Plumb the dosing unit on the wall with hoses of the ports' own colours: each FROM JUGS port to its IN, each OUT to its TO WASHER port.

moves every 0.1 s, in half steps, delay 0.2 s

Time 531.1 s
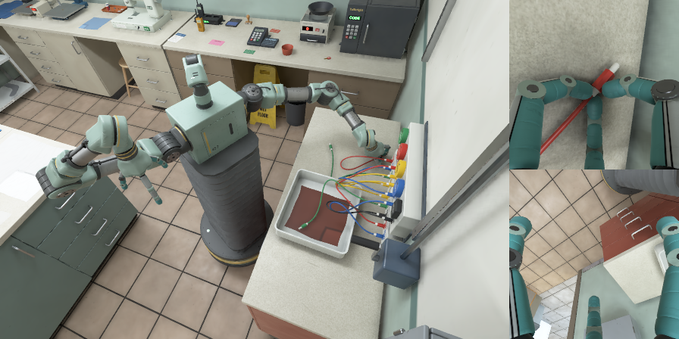C552 R400672375500600500600500507142t500418647i571541647m429541647e342650368 L642780477555582517578442524011t500519632i511496633m492496633e569704518

L499484504501500496500
L499472504503500490500
L498456501507500477500
L498444501511500464500t500499500i493502497m506502496
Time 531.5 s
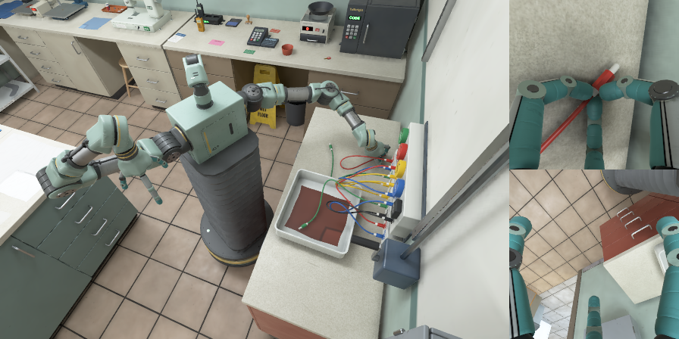C552 R401672375500600500600500507142t500418647i571541647m429541647e342650368 L642780477556581517578442524008t500515630i510496632m492496633e569704518

L496438501515500450500t500499500i493502496m507503496
L496440501516500446500t500498500i492502496m508503495
L496452499513500454500t500498499i491502495m509503494
L498464499510500465500t500497499i490502494m510503494
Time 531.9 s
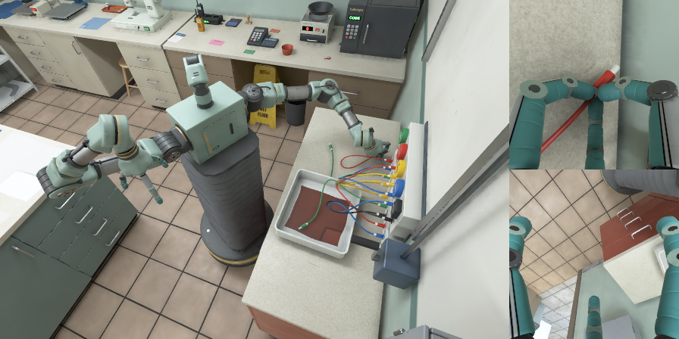C552 R401672375500600500600500507142t500418647i571541647m429541647e342650368 L642773477568570521567429521006t500513630i510497632m491497633e569702521

L498478499t500497499i489503494m511504493
L498488499503500490500t500497499i489503493m512504492
L498494501t500497499i488504492m513504491
Lt500497499i487504491m514505491
